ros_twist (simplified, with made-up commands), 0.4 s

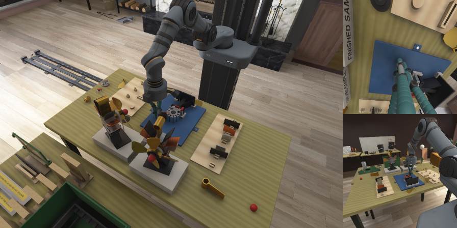R 637 -57 23, -1 3 -100, -50 -87 -2, 4. Base. Camera 1177 339 745, -59 -35 -73, -52 85 1

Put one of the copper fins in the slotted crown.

twist: {linear: {x: 0.000, y: 0.000, z: 0.000}, angular: {x: -0.01, y: -0.01, z: 0.00}}
gripper: {position: 0.020}
cmd_vel: {linear: {x: 0.000, y: 0.000}, angular: {z: 0.000}}
